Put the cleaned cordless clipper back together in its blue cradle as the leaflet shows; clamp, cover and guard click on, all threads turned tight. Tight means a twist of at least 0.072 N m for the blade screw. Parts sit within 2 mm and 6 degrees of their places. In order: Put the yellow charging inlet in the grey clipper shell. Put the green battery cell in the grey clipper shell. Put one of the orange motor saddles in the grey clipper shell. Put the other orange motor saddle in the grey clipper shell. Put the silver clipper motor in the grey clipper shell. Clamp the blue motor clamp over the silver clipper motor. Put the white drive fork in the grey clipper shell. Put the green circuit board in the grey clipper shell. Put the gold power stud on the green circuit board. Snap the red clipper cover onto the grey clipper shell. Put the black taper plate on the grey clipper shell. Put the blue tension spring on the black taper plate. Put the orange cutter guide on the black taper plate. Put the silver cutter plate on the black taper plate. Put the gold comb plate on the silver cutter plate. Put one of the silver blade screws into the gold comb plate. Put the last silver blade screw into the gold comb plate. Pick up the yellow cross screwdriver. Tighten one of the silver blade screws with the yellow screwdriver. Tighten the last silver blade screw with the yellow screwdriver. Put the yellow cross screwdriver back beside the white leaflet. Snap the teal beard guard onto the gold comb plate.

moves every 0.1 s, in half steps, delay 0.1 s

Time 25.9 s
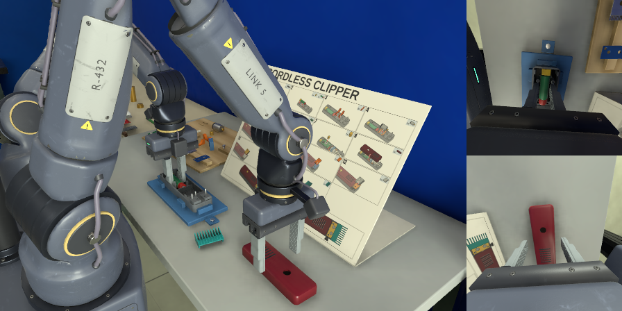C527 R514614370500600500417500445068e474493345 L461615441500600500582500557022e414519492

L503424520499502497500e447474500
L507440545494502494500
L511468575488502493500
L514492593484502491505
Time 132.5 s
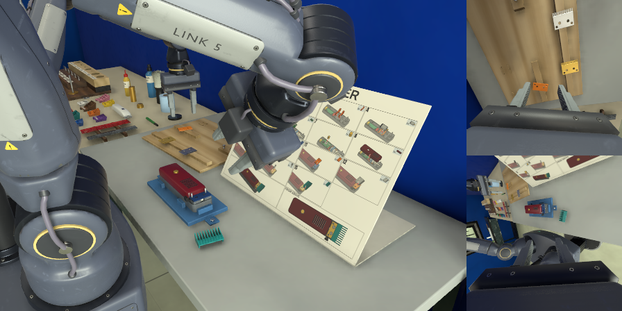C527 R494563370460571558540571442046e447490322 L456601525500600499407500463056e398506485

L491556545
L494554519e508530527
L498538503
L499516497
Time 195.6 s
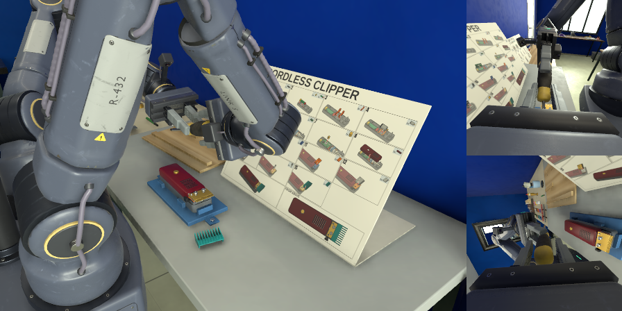C527 R479575425445531577517595474046e480496340 L477576427555526421418500443027e382522501

R486506517
hold
hold
R499498497500500500466
hold
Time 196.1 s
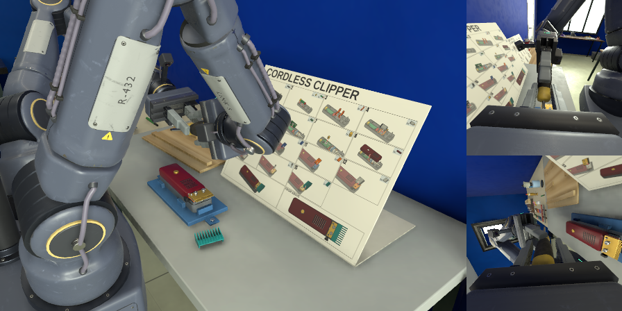C527 R476576428445531578518595474046e481496343 L477576427555526421418500443027e382522501

hold
hold
hold
hold
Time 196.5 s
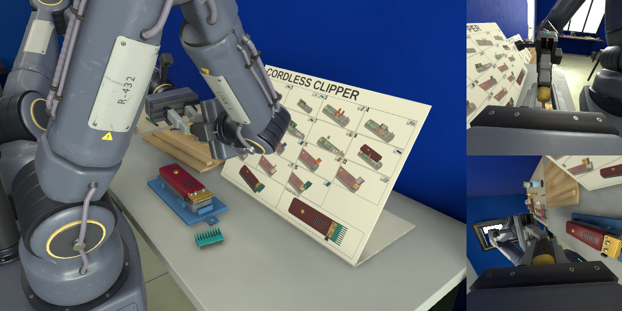C527 R476576428445531577517595474029e481496343 L477576427555526421418500443027e382522501

hold
hold
L498498499501500498515
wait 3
L498500499500500500500
hold
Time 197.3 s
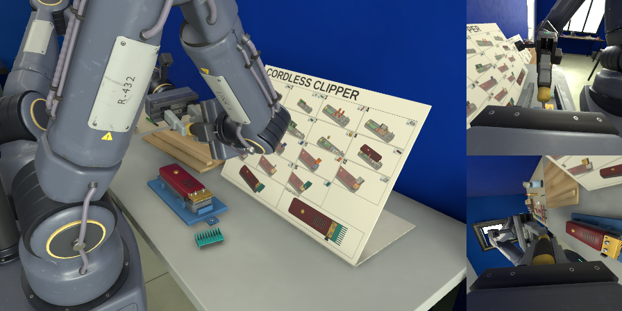C527 R476576428445531577517595474029e481496342 L477576427555526421418500443042e382522501

L490496510
L473486533
L459480553
L454478561e439470466
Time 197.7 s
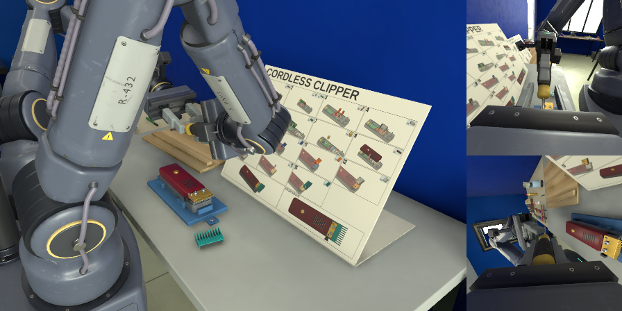C527 R477576428445531577517595474029e481496343 L474575430555526421418500443042e378520500

R497500496494500494500 L452478565
R497500494481500485500 L452478565
R494498490472500480500 L457480556
R495498488469500478500 L464482544
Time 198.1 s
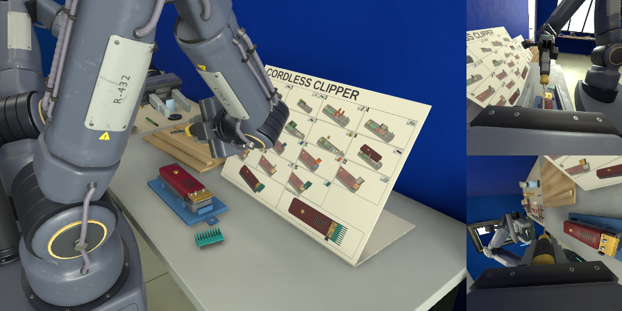C527 R476576428446538575522592468029e478495341 L465571444556526421418500442042e366513491

R498498487469500478500 L478488527
R498498487469500478500 L490494513
R498498487471500479500
R498498487472500477500
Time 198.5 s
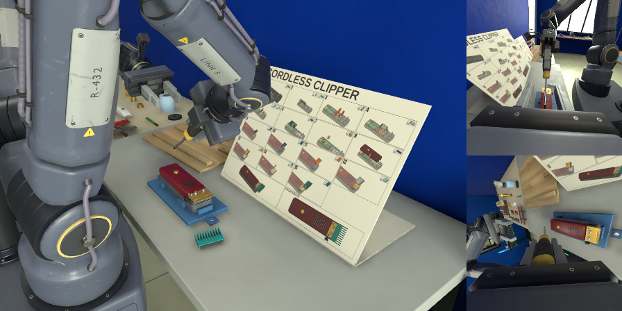C527 R475576425454563563536578449029e469491336 L460568451555526421418500443042e363510487

R497496485470500476500
R497496485469502478500
R497496485469502478500
R499494486471500479500
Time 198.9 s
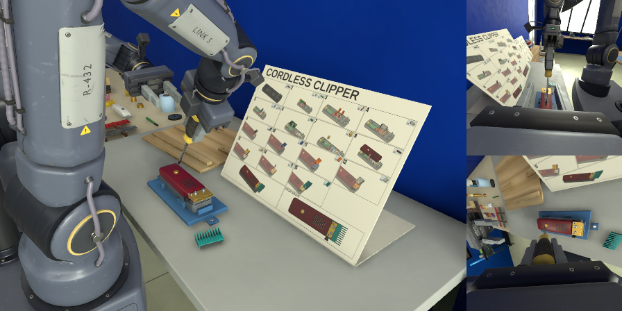C527 R475576423466582547547558433029e464490334 L460568451555526421418500443042e363510487

R497494485471500479500
R497494485471500479500
R500494484469500478500
R500494484469500478500
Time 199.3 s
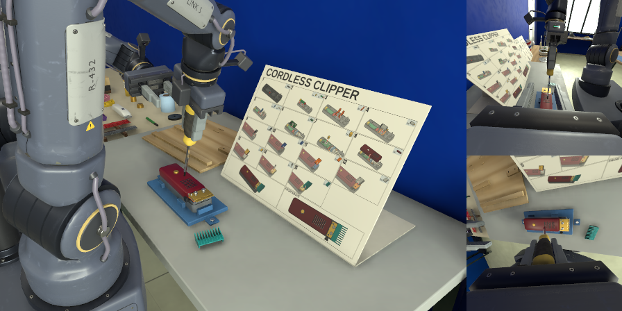C527 R475575420480594528554534423029e463490335 L460568451555526421418500443042e363510487

R498494483469500478500
R498492483471502479500
R498492487478502483500
R499496493489500491500
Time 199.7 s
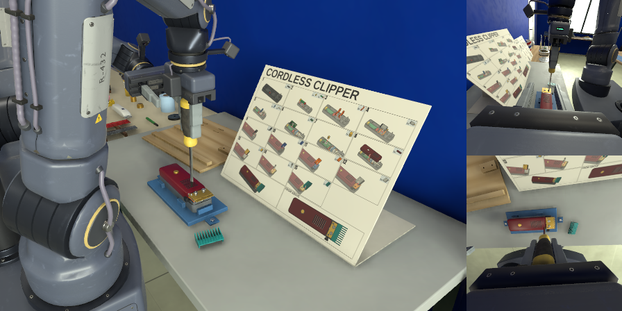C527 R475574417496600505557506418029e463489341 L460568451555526421418500443042e363510487

hold
hold
R499498497
hold
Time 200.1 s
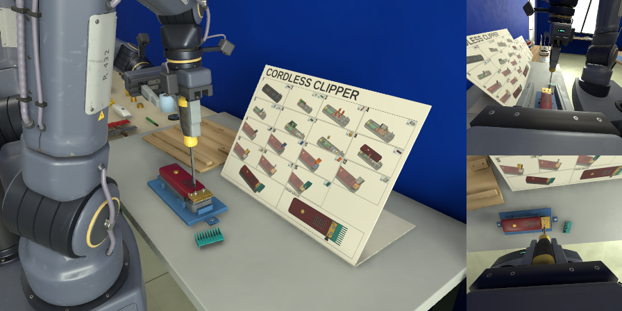C527 R475574416500600500557500418029e463489343 L460568451555526421418500443042e363510487

hold
R501500498
R501504498
R501508498
R499508497
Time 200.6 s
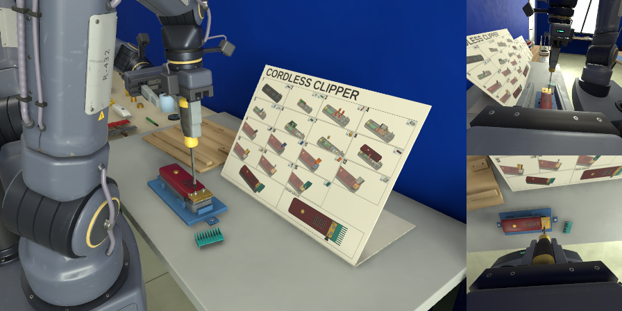C527 R475574416500600500557500418029e463489343 L460568451555526421418500443042e363510487

R499508497
R499508497
R499506497
hold
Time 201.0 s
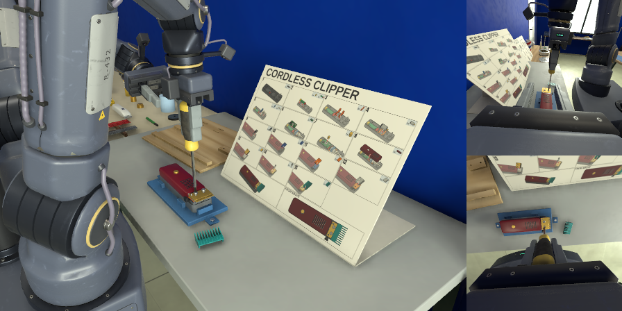C527 R476576416500600500557500418029e464489344 L460568451555526421418500443042e363510487

hold
R501502498500544500500
R502502497500590500500
R500502496500610500500
R498502495501612498500
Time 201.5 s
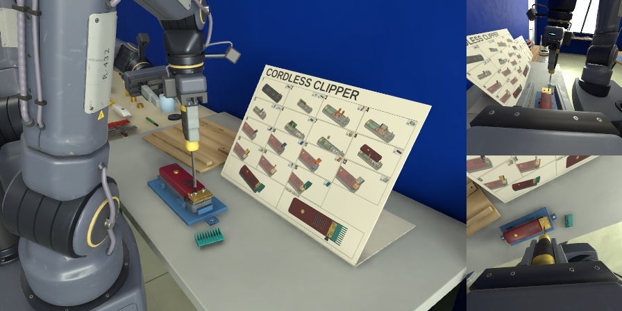C527 R476576416499600500520500402029e463489344 L460568451555526421418500443042e363510487

R498504495501614498500
R500504496500612500500
R497504496500612500500
R497502496500604500500
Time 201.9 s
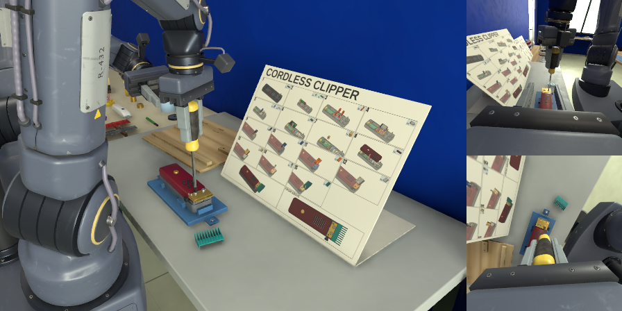C527 R476576416500600500443500418029e462489344 L460568451555526421418500443042e363510487

R496498495501556498500
R499492497500496500500
R500490500500440500500
R500494500500406500500
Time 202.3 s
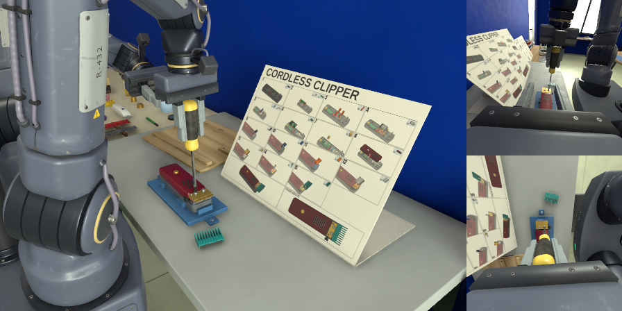C527 R476575416500600500425500434029e461488344 L460568451555526421418500443042e363510487

R500498500500390500500
R498498499500388500500
R498498499500388500500
R498498499500386500500
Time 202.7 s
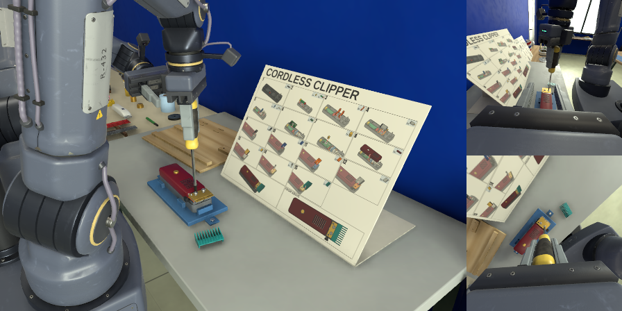C527 R476575416500600500495500400029e462489344 L460568451555526421418500443042e363510487

R498498499500388500500
R498498499500388500500
R498500499500386500500
R498500499500384500500
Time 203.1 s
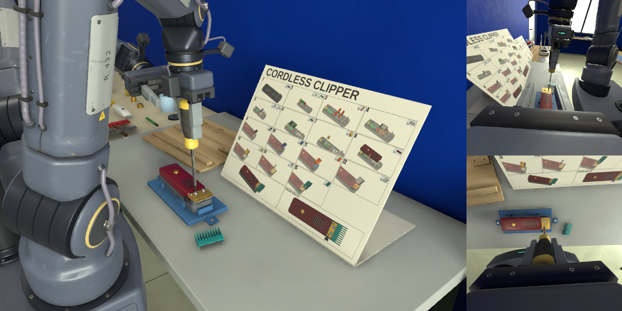C527 R476575416500600500570500428029e464489343 L460568451555526421418500443042e363510487

R497498498500386500500
R497498498500384500500
R496498495501384498500
R496500495501386498500
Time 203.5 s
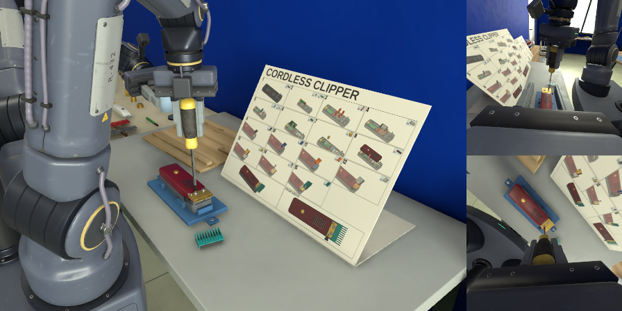C527 R475575416500600500600500503029e466490343 L460568451555526421418500443042e363510487

R499498497500386500500
R499498497500386500500
R499498497500384500500
R496500495501386498500
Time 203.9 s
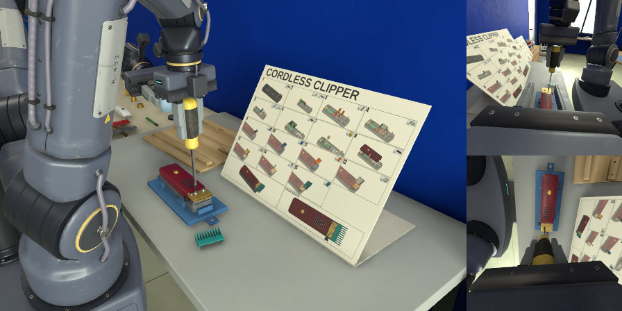C527 R475575416500600500566500575029e467490342 L460568451555526421418500443042e363510487

R499498497500386500500
R500498496500386500500
R500498496500386500500
R498500495501392498500e499500497
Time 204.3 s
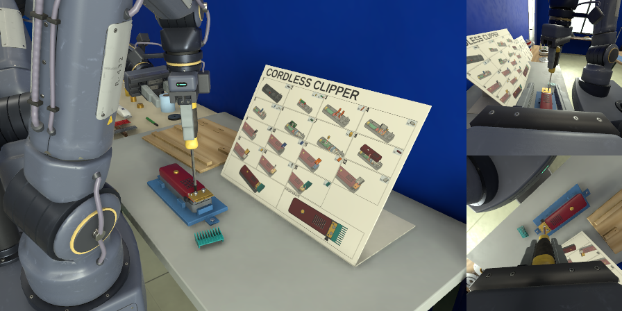C527 R475575416500600500489500599029e469491342 L460568451555526421418500443042e363510487

R497502496501422498500
R498504499500458500500
R499506497500474500500
R499506497500480500500
